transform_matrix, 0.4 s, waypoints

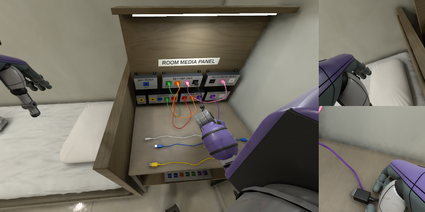R 309 -503 803, 25 -23 -94, -56 -82 5, 14, tips 17 26 106, 18 68 107, 6 43 74, -10 40 66. L 468 152 1187, 0 0 -100, -100 0 0, 96, tips 15 12 123, 21 -106 124, 4 -106 125, -13 -107 122. Base. Head -27 46. Camera 131 -36 1376, 62 -31 -72, -45 -89 0
right matrix: 0.787 -0.563 0.251 0.309 -0.516 -0.825 -0.232 -0.503 0.338 0.053 -0.940 0.803; gripper: 0.014; thumb: 0.017 0.026 0.106; index: 0.018 0.068 0.107; middle: 0.006 0.043 0.074; ring: -0.010 0.040 0.066
left matrix: 0.000 -1.000 0.001 0.468 -1.000 0.000 -0.002 0.152 0.002 -0.001 -1.000 1.187; gripper: 0.096; thumb: 0.015 0.012 0.123; index: 0.021 -0.106 0.124; middle: 0.004 -0.106 0.125; ring: -0.013 -0.107 0.122
base: 0.000 0.000 0.000
head: -0.467 0.799

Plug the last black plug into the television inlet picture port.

right matrix: 0.787 -0.563 0.252 0.310 -0.516 -0.825 -0.232 -0.504 0.338 0.053 -0.940 0.799; index: 0.017 0.068 0.107; middle: 0.006 0.043 0.075; ring: -0.010 0.040 0.067
left matrix: 0.000 -1.000 0.001 0.468 -1.000 0.000 -0.002 0.153 0.002 -0.001 -1.000 1.187
